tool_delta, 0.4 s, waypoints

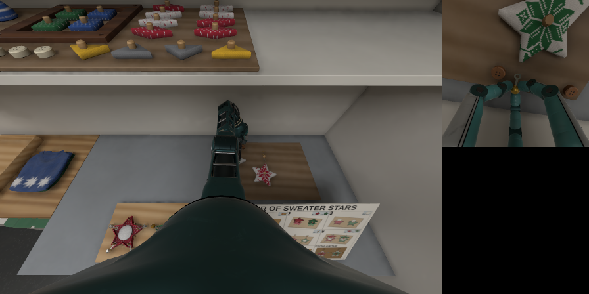R 93 701 513, 0 100 0, -95 0 32, 12, tips 0 -15 152, 12 7 151, -12 7 152. Base. Camera 735, 0 83 56, 100 0 0

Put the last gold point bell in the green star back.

R500500446500500500489t500508497i493495496m507496496 B500500500
